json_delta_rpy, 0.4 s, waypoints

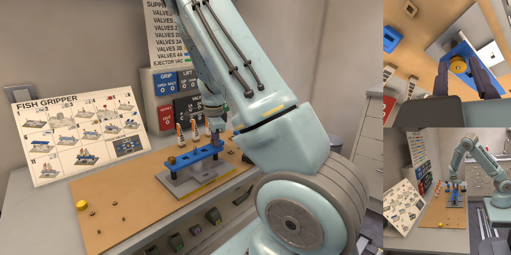R 455 -180 107, 0 0 -100, -87 50 0, 33. Base. Camera -29 252 410, 76 -53 -37, -59 -80 -6

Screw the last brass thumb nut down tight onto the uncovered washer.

{"arm": {"position": {"x": 1.2, "y": 14.7, "z": -0.8}, "rotation": {"roll": 0.4, "pitch": 0.2, "yaw": 54.8}}, "base": {"forward": 0.0, "left": -0.1, "turn_left": 0.0}}
